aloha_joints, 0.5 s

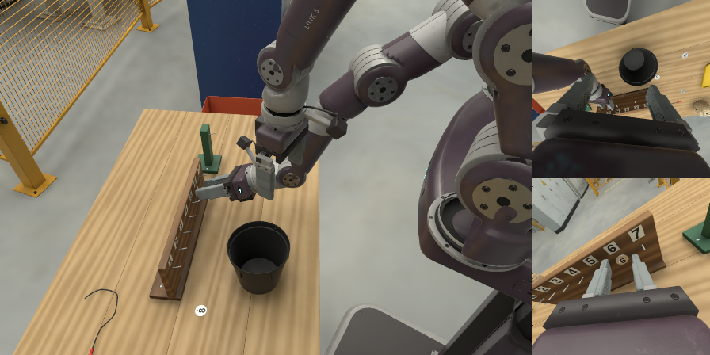R joints -35 77 37 42 11 -43 -165, 597 147 92, 82 41 -39, 30 -90 -32, 38. L joints -3 16 19 119 0 27 3, 377 173 285, 0 0 -100, 0 100 0, 94. Torso joints 889. Camera 138 608 782, 37 -59 -71, -85 -53 0
[-0.054, 0.279, 0.327, 2.069, 0.001, 0.466, 0.053, 1.00, -0.606, 1.339, 0.646, 0.737, 0.192, -0.758, -2.876, 0.41, 0.889]

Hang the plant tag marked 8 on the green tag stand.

[-0.055, 0.280, 0.327, 2.069, 0.001, 0.466, 0.054, 1.00, -0.572, 1.045, 0.875, 0.996, 0.124, -0.947, -2.821, 0.41, 0.889]
